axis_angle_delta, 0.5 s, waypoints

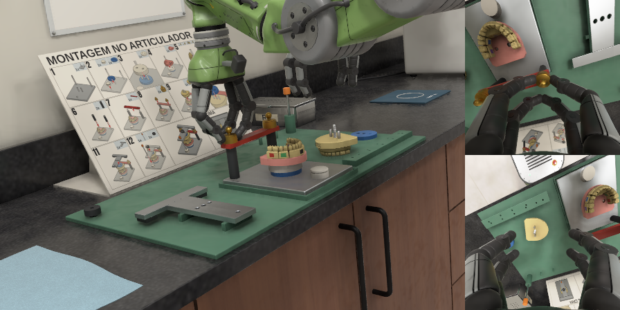R 475 -121 147, 0 0 -100, 33 94 0, 84, tips 18 -50 147, 18 50 147, -18 50 147, -18 -50 147. L 549 80 100, -1 0 -100, 30 95 0, 17, tips 19 17 145, 18 -16 145, -18 -5 145, -18 4 145. Base. Camera -194 808 327, 69 -68 -25, -72 -68 -13

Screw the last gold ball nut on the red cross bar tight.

right position: 0.0 0.0 0.0; gripper: 8.4; thumb: 0.0 0.0 0.0; index: 0.0 0.0 0.0; middle: 0.0 0.0 0.0; ring: 0.0 0.0 0.0
left position: -0.1 -0.3 0.0; rotation: 0.00 0.01 -1.00 7.8; gripper: 0.2; thumb: -0.1 -2.9 -1.7; index: 0.3 4.1 -2.7; middle: 0.0 3.9 -3.1; ring: 0.0 -3.9 -3.1
base: 0.0 0.0 0.0
